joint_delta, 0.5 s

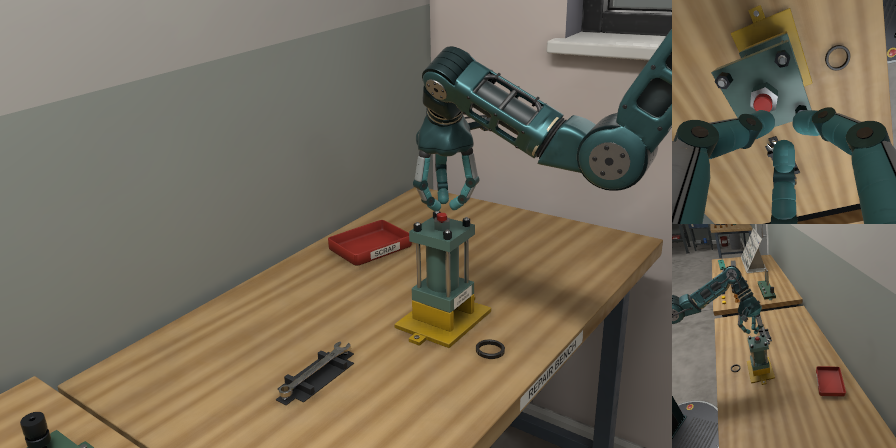R joints -38 21 97 -33 -93 -131, 464 223 253, 0 1 -100, -94 34 0, 19, tips 0 -18 152, 15 9 152, -15 9 152. Torso joints 845. Base. Camera -562 748 729, 87 -28 -41, -33 -94 -7

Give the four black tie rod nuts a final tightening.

R578525454651631267501t500500500i500501501m499500500 B500500500
